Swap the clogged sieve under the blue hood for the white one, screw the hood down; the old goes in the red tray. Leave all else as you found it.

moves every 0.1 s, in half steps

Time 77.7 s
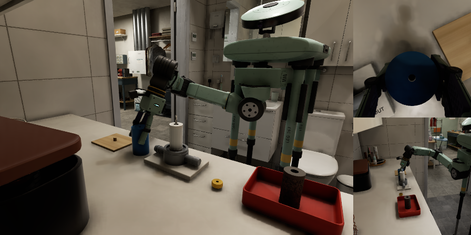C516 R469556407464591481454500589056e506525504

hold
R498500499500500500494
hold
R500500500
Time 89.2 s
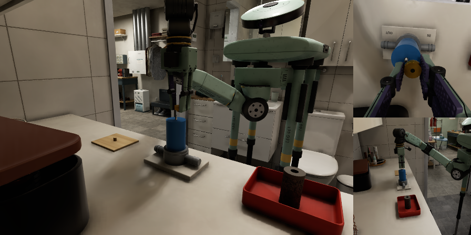C516 R502524384501600499586499448025e506504464

R486502515502484501500
hold
R500500500
hold
hold
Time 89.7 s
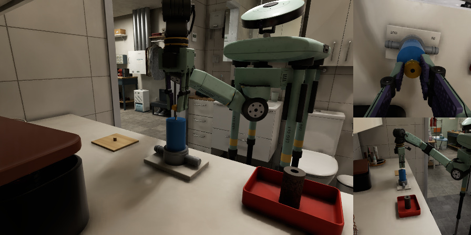C516 R500524386500600500588500453025e506504466

R500508500
R497518501
R497520501
R500518500
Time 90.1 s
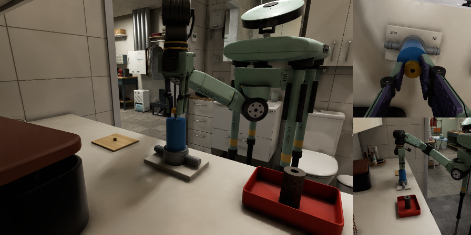C516 R500527386500600500588500452025e505506466

R502516501
R500514500
hold
hold
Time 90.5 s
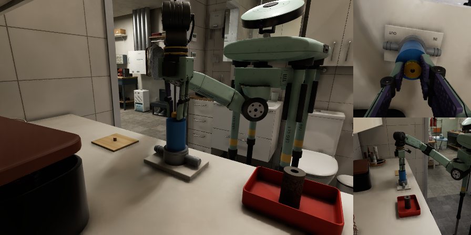C516 R500529386500600500588500452025e504507467

R500502500500544500500
R500502500500588500500
R500502500500608500500
R500502500500612500500e522462515
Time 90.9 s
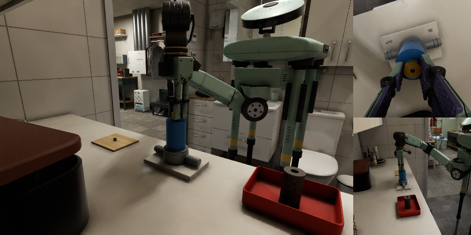C516 R500529386500600500553500415025e506503469

R500502500500610500500
R500502500500608500500e512478508
R498502499500610500500e505490503
R498502499500608500500e498504499
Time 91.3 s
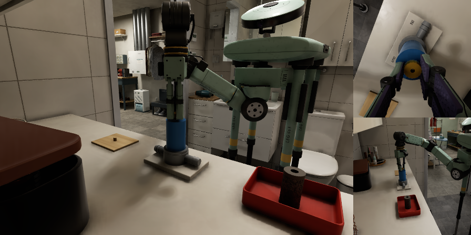C516 R500529386500600500487500401025e509498471

R498502499500612500500
R498502499500610500500e498500499
R498502499500610500500e496504498
R498502499500608500500e496506498
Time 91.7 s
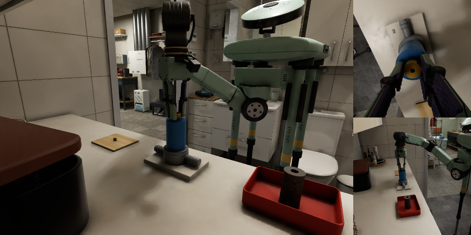C516 R500529386500600500413500450025e509498471

R498502499500608500500e501498498
R498502499500608500500e500500500
R498502499500610500500e496504498
R498502499500608500500e499500497
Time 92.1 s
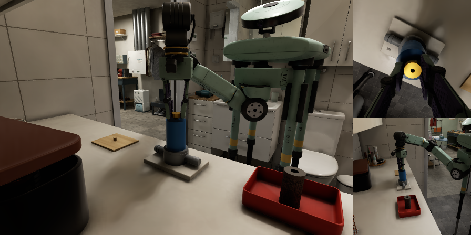C516 R501529386500600500404500527025e509498471

R498502499500608500500e500500500
R497502501500608500500e502498501
R497502501501610498500e496506498
R497502501501612498500e502498501
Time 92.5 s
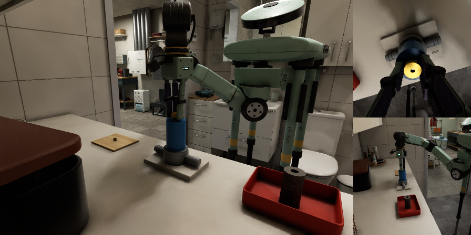C516 R500529385500600500444500583025e509498470

R499502502500608500500e499502502
R499502502500610500500e499500502
R499502502500610500500e497504501
R499502502500610500500e502498501
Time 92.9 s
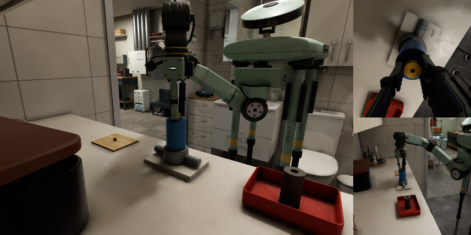C516 R500529385500600500531500595025e509498471

R499502502500608500500e500500500
R499502502500610500500
R500502500501610498500
R502502501501602498500e520470505
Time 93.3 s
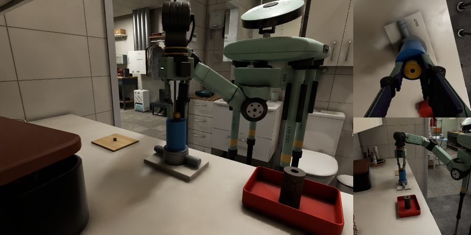C516 R500529385500600499585500553025e511494471

R502502501500566500500
R502502501500522500500
hold
hold
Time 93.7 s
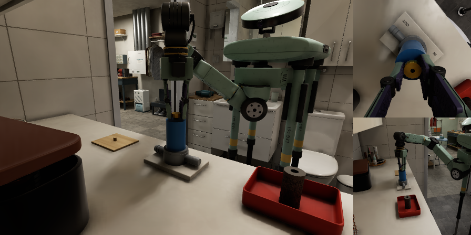C516 R500529386500600499599500516025e513492472

R500500500500500500500
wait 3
R502500501500452500511
R502502501500406500500
R502502501502388501500
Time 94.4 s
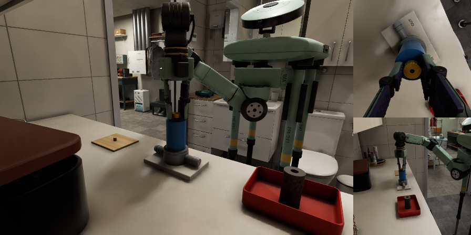C516 R500530386500600499588500547031e511495472

R502500501502386501500
R501500498500388500500
R500500500500388500500e477542484
R500500500500388500500
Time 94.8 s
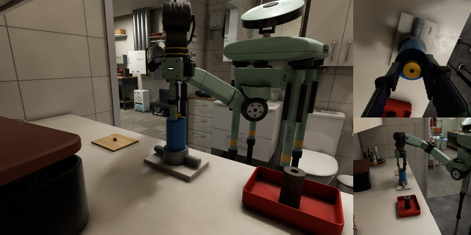C516 R500530386500600500525500597036e506503469

R500500500500386500500e489522490
R500502500500386500500e497506496
R500500500500388500500e502498501
R500500500500388500500e501500498
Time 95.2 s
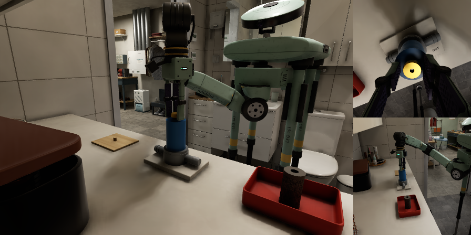C516 R501530386500600500445500583036e505506468

R500500500500386500500e502498501
R500500500500388500500e500500500
R500498500500386500500e501496503
R500500500500388500500e500500500
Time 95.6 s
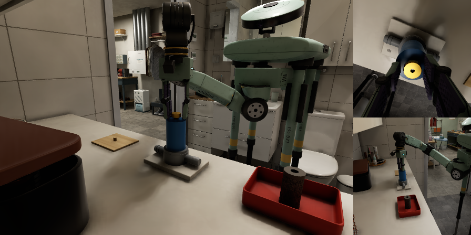C516 R500530386500600500403500525036e505506468

R500500500500388500500e501500503
R500500500500386500500e500502500
R500500500500386500500e501498503
R500500500500386500500e499502502
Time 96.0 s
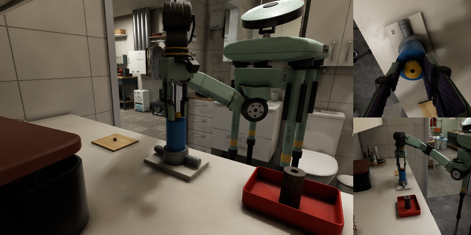C516 R501530386500600500422500437036e505506468

R500500500500386500500e496508498
R500500500500388500500e498502499
R500500500500388500500e500500500
R500500500500386500500e502496501
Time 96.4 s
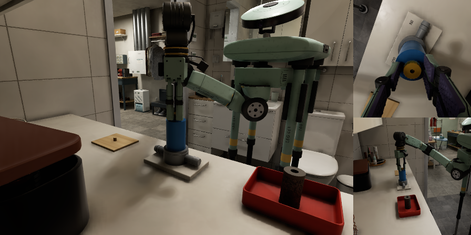C516 R500530386500600500495500400036e504506467

R500500500500388500500e500502500
R500500500500386500500e501498503
R500500500500386500484
R500500500500386500500e497506496
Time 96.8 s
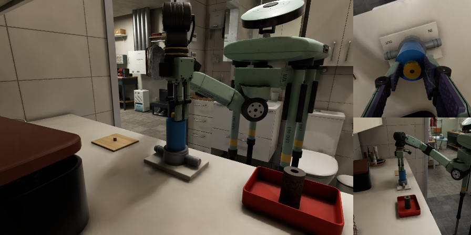C516 R500529386500600500570500428036e504507467

R500500500500400500500e500500500
R500500500500480500500
R501500498500564500500
R501500498500606500500e518464513
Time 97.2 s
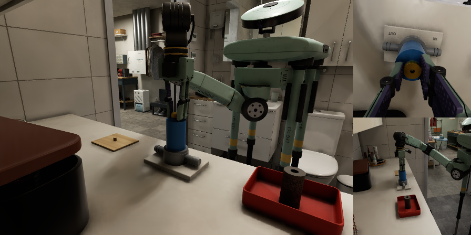C516 R500530386500600500582500443026e505505468

R501500498500614500493e515470510
R501500498500616500500
R501500498500614500500
R501500498500614500500e515474510
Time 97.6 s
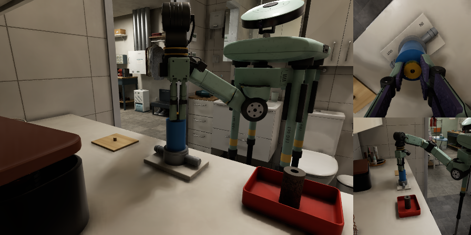C516 R500530386500600500513500401025e509499470

R501500498500612500500e501498503
R501500498500614500500e502498501
R501500498500614500500e500502500
R501500498500614500500e502500501
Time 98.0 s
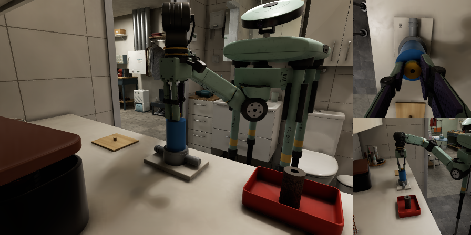C516 R500530386500600500435500424025e509498471

R500500500500612500500e498502499
R500500500500614500500e496504498
R500500500500612500500e500500500
R500500500500612500500e498504499
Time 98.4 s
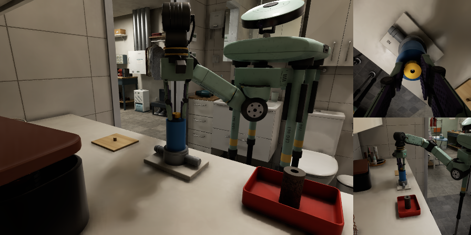C516 R500530386500600500400500497025e509498471

R500500500500614500500e502496501
R500500500500614500500e500498500
R500500500500612500500e502498501
R500500500500616500500e499502497
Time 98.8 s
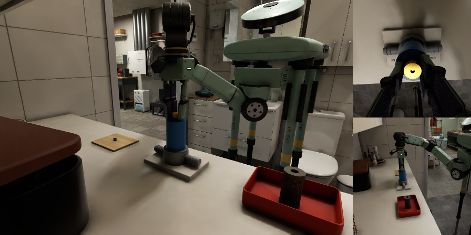C516 R500530385500600500423500564025e509498471

R500500500500614500500e496504498
R500500500500614500500e500498500
R502500501500616500500e502498501
R502500501501616498500e504496502
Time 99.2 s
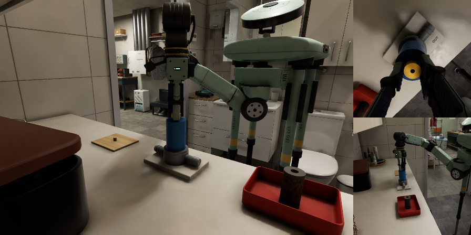C516 R500530385499600500506500600025e509498471

R502500501501614498500e498502499
R502500501500614500500e503496504
R502500501500612500500e500500500
R502500501500614500500e505492503
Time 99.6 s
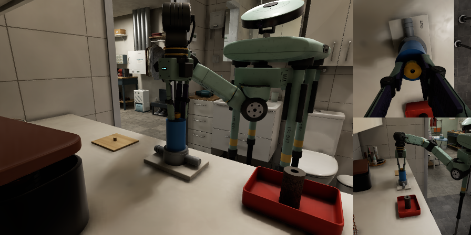C516 R500530386500600500578500562025e509497471

R502500501500606500500
R502500501500570500500
hold
hold
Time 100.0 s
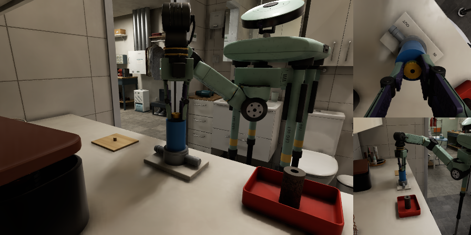C516 R500530386500600500599500516025e512494472

hold
R503500499500454500511
R503500499500406500500
R502498501501386498500
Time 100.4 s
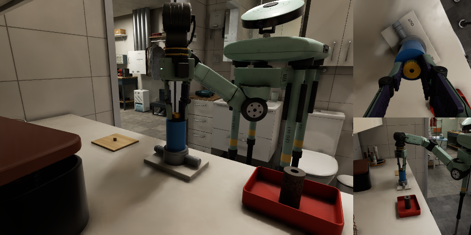C516 R501530386500600500588500547032e510497471

R500500500500386500500e476544486
R498500499500386500500
R500502500500386500500
R500500500500388500500e490518493
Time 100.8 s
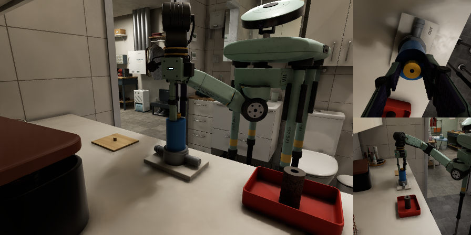C516 R500530386500600500534500594036e505505468

R500500500500388500500e495506496
R500500500500388500500e500498500
R500500500500386500500e500500500
R500500500500388500500e497506496
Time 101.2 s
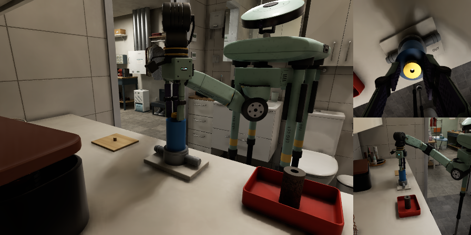C516 R500530386500600500444500583036e505506468

R500500500500388500500e500502500
R500500500500388500500e500502500
R500500500500388500500e501498503
R500500500500386500500e500502500
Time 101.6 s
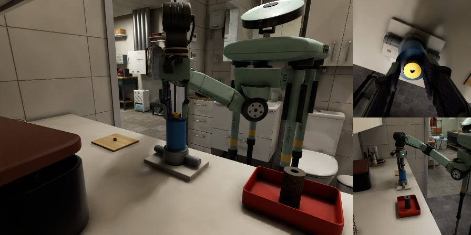C516 R500530386500600500401500515036e505506467

R500500500500386500500e501498503
R500500500500388500500e500502500
R500498500500388500500e501498503
R500500500500386500500e500502500
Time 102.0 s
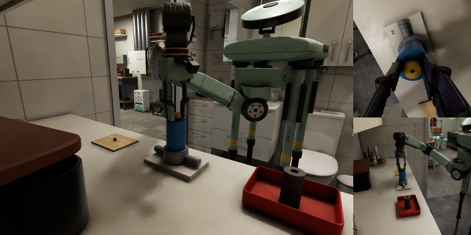C516 R500530386500600500422500438036e505506467

R500500500500384500500e501496503
R500500500500386500500e499502502
R500500500500388500500e501498503
R500500500500388500500e500502500
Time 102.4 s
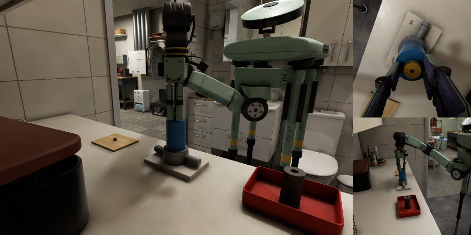C516 R500530386500600500495500400036e505506468

R500500500500388500500e502498501
R500500500500386500500e500502500
R500500500500388500484e501498503
R500500500500386500500
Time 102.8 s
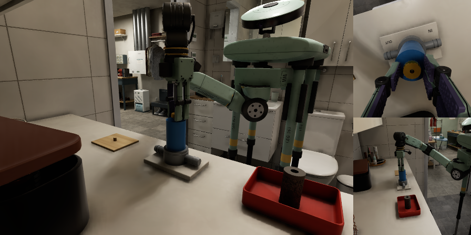C516 R500530386500600500570500429036e505506468

R500500500500402500500
R500502500500480500500e498502499
R501502498500562500500
R502500501500606500500
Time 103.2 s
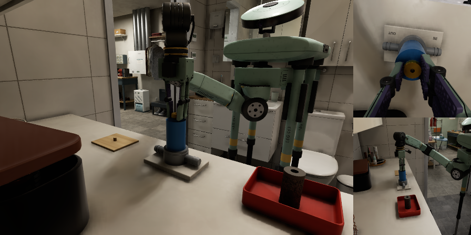C516 R500530386500600500582500443026e504506468

R502500501500614500493
R503500499501616498500
R503500499501616498500e523458511
R503500499500614500500e516472508
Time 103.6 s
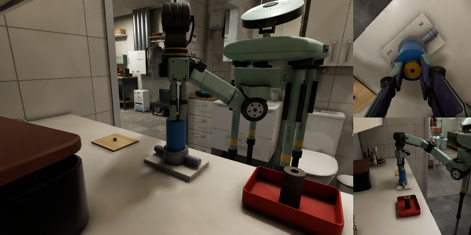C516 R500530386500600500512500401025e508499470

R503500499500612500500e509486504
R501500498500614500500e500502500
R501500498500614500500e499502497
R501500498500614500500e498504499
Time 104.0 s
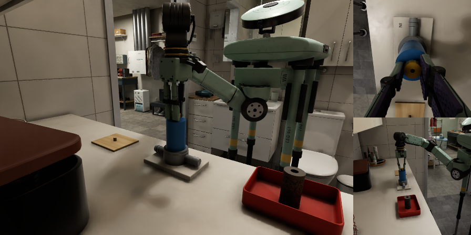C516 R500530386500600500436500424025e509498471

R501500498500614500500e502496501
R501500498500616500500e502498501
R501500498500616500500e498502499
R500500500500614500500e500500500
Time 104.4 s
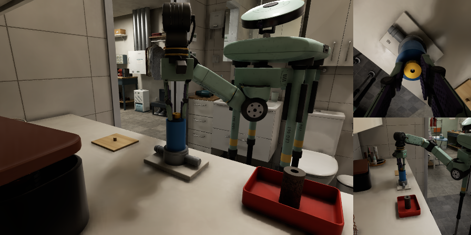C516 R500530386500600500400500496025e509498471

R500500500500614500500e498504499
R500500500500616500500e500502500
R500500500500614500500e498502499
R500500500500612500500e504494502
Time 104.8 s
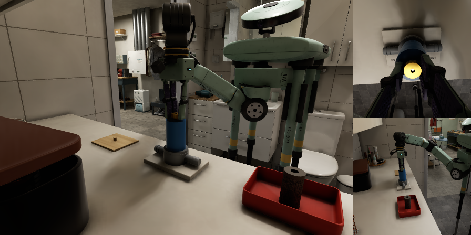C516 R500530386500600500430500572025e509498471

R500500500500614500500e502498501
R500500500500614500500e497504501
R500500500500614500500e499500502
R500500500500612500500e497504501
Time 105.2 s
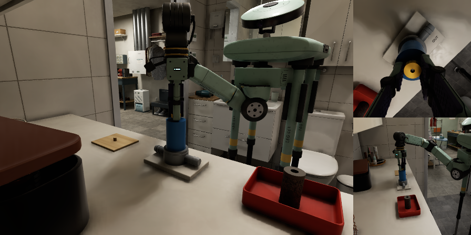C516 R500530385500600500505500600025e509498471

R499500502500614500500e503496504
R501500503500614500500e501500503
R502500501500616500500
R502500501500614500500e516476508
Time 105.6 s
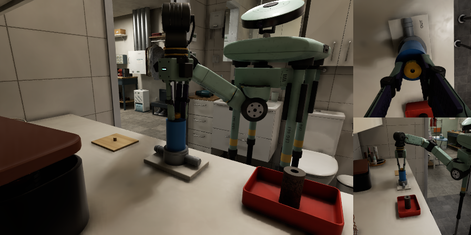C516 R500530385500600500578500562025e510496471

R502500501500604500500
R502500501500568500500
R502500501500526500500
hold
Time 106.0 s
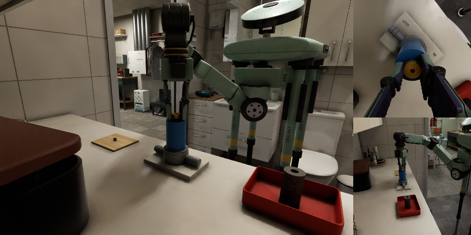C516 R500530385500600500599500517025e513492472

hold
R502500501500452500511
R502500501500406500500
R502500501500386500500
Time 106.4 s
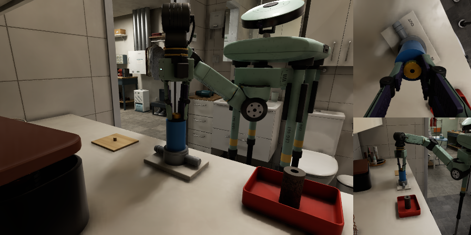C516 R500530386500600500589500546029e511495471

R502500501500384500500e473544487
R500500500500386500500
R499500497500388500500
R500500500500386500500
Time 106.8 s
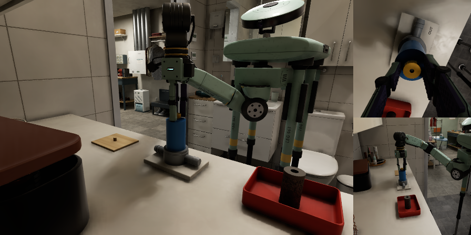C516 R500530386500600500534500594036e506504469

R500502500500388500500e491520491
R500502500500386500500e495510496
R500500500500386500500e500500500
R500498500500386500500e500500500
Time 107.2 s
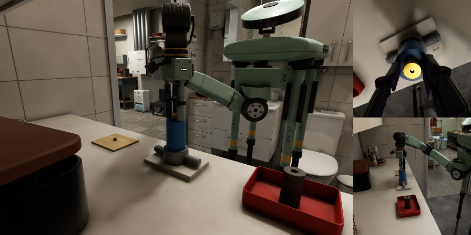C516 R500530386500600500444500583036e505506468

R500500500499388502500e501498503
R500500500500386500500e500500500
R500500500500388500500e502496501
R500500500500386500500e500500500
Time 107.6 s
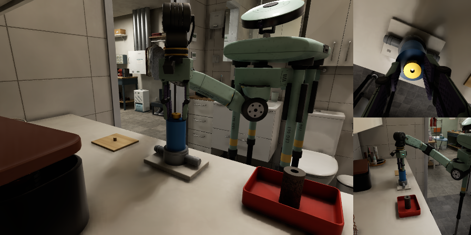C516 R500530386500600500401500514036e505506468

R500500500500388500500e500498500
R500500500500388500500e498502499
R500500500500386500500e502498501
R500500500500386500500e500502500
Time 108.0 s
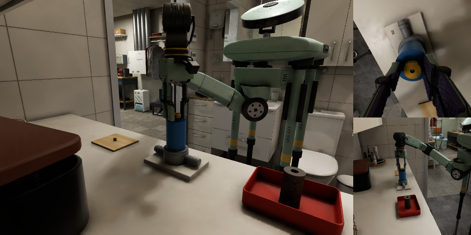C516 R500530386500600500422500437036e505506468

R500498500500386500500e502498501
R500500500500388500500e500500500
R500500500500388500500e497506496
R500500500500386500500e498502499
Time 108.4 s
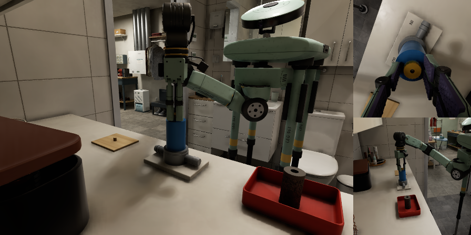C516 R500530386500600500495500400036e504507467

R500500500500388500500e498502499
R500500500500384500500e501498503
R500500500500386500484
R500500500500386500500e498506499
